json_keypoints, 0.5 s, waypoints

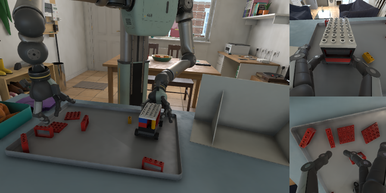R 351 -607 88, -8 8 -99, -68 73 11, 29, tips 0 -24 145, 23 103 129, 0 22 146, -23 101 131. L 452 -222 48, 62 -65 -44, -74 -67 -7, 58, tips 0 39 145, 23 -77 145, 0 -36 147, -23 -78 145. Base. Camera 984 -638 410, -76 52 -38, 54 84 6
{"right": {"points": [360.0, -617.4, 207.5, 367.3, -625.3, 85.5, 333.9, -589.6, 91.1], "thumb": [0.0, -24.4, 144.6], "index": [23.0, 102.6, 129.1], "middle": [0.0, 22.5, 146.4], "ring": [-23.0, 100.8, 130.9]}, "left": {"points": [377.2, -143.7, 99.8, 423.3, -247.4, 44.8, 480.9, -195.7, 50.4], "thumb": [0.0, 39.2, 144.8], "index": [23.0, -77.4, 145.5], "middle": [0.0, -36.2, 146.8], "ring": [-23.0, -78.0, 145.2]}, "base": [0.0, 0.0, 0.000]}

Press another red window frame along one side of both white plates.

{"right": {"points": [353.2, -643.9, 192.2, 360.9, -650.3, 70.0, 321.9, -620.1, 76.1], "thumb": [0.0, -24.9, 144.7], "index": [23.0, 102.8, 129.5], "middle": [0.0, 22.8, 146.3], "ring": [-23.0, 102.8, 128.9]}, "left": {"points": [377.7, -143.9, 99.1, 429.3, -242.5, 44.3, 476.0, -200.6, 49.0], "thumb": [0.0, 20.9, 141.4], "index": [23.0, -78.1, 144.9], "middle": [0.0, -7.5, 139.7], "ring": [-23.0, -78.2, 144.9]}, "base": [-0.1, 0.0, 0.000]}
